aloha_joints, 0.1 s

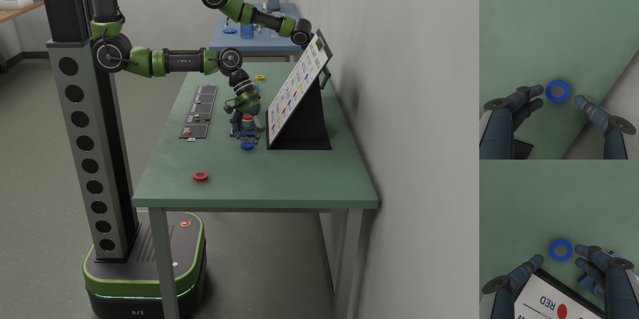R joints -6 -8 97 -33 -64 -122, 459 -235 42, 0 0 -100, -72 69 0, 47, tips 0 -32 145, 12 31 147, -12 32 147. L joints -3 36 37 -24 -37 -142, 713 216 40, 0 0 -100, 94 34 0, 47, tips 0 32 145, 12 -32 146, -12 -32 147. Torso joints 794. Base. Camera 500 -1462 655, -5 87 -49, 100 4 -2
[-0.051, 0.625, 0.640, -0.426, -0.649, -2.482, 0.37, 0.000, 0.032, 0.145, 0.012, -0.032, 0.146, -0.012, -0.032, 0.147, -0.105, -0.141, 1.694, -0.575, -1.124, -2.131, 0.37, 0.000, -0.032, 0.145, 0.012, 0.031, 0.147, -0.012, 0.032, 0.147, 0.794, 0.000, 0.000, 0.000]

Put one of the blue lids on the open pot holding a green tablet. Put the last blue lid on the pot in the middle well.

[-0.052, 0.595, 0.730, -0.396, -0.706, -2.520, 0.37, 0.000, 0.032, 0.145, 0.012, -0.031, 0.147, -0.012, -0.031, 0.147, -0.105, -0.145, 1.731, -0.567, -1.152, -2.151, 0.38, 0.000, -0.032, 0.145, 0.012, 0.032, 0.147, -0.012, 0.032, 0.147, 0.783, 0.000, 0.000, 0.000]
